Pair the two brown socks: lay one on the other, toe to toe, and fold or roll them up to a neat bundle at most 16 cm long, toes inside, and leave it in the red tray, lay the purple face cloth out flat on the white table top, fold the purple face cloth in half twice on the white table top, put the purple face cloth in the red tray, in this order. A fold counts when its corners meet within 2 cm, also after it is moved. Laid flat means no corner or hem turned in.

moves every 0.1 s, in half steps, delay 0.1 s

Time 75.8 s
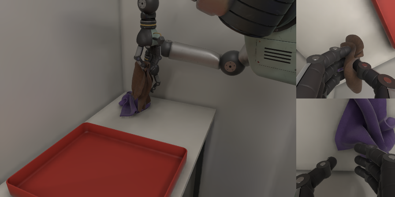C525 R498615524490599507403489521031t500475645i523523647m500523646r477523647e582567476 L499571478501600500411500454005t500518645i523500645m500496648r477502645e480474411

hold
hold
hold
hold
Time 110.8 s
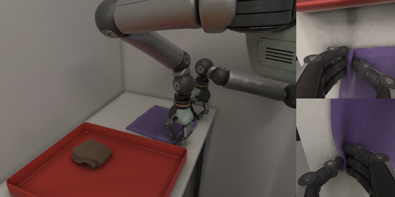C525 R553633488494600503408493539004t500488645i523505646m500509646r477507646e638591453 L528634443498600502418497557005t500520644i523496646m500497647r477498647e477518414

Rt500501499i500496500m500501500r500495500 Lt500493498i500502498m500504498r500503498
Ri500496500r500495500 Lt500489497i500504497m500506497r500505497
Rt500505498i500499499m500498499r500499499
Rt500509497i500498499m500496499r500498498
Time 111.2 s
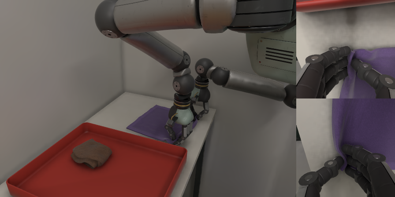C525 R553633488494600503408493539004t500488645i523502647m500509646r477504647e638591453 L528634443498600502418497557003t500518644i523500645m500498647r477501645e477518414

Rt500513495i500496498m500494498r500496497
Rt500513495r500495498
Rm500493498
hold
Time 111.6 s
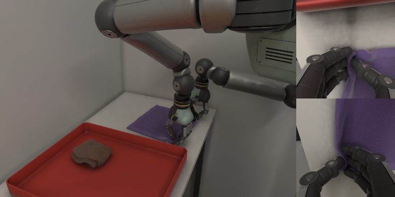C525 R553634488494600503408494539002t500490645i523502646m500510646r477501645e638591453 L528634443498600502418497557002t500517644i523501644m500497647r477503644e477518414

hold
R500498500 L499496498
R495488504499500498500 L494484502497500497500
R486470509 L486468509495500494500m500507497
R479452512500500497500 L479452512495500494500t500492497
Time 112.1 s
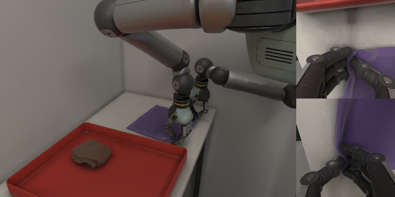C525 R553633489495600502408494539002t500491645i523501646m500510647r477500644e637592453 L528633444498600501418498557002t500517644i523502644m500497647r477503644e476517413

R471446519502500499500e462494542 L472446516496500495500
R465446524504500502500 L467448520496500495500
R459452526507500505500 L459452526
R452458530508500506500 L453458528500500500500
